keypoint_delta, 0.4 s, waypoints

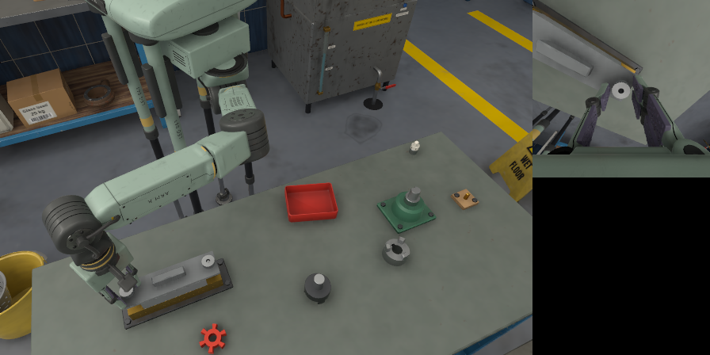R -308 709 302, 0 100 0, -60 0 -80, 36. Base. Camera 1670, -2 77 64, 100 2 0

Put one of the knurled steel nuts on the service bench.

R500500500523500453478499546
